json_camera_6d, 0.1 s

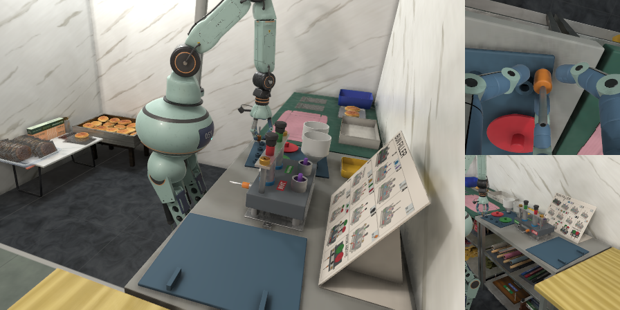R 120 -86 1431, -5 91 41, 61 -30 74, 31, tips 0 -24 146, 20 12 146, -21 12 146. Base. Camera 543, 5 -91 -41
{"arm": {"position": [0.120, -0.086, 1.431], "rotation": [-0.794, -0.285, 0.537, 0.606, -0.297, 0.738], "gripper": 0.031, "thumb": [0.000, -0.024, 0.146], "index": [0.020, 0.012, 0.146], "middle": [-0.021, 0.012, 0.146]}, "base": [0.000, 0.000, 0.000]}

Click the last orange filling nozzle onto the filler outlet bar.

{"arm": {"position": [0.120, -0.085, 1.432], "rotation": [-0.794, -0.285, 0.537, 0.606, -0.297, 0.738], "gripper": 0.017, "thumb": [0.000, -0.019, 0.144], "index": [0.014, 0.008, 0.143], "middle": [-0.014, 0.008, 0.143]}, "base": [0.000, 0.000, 0.000]}
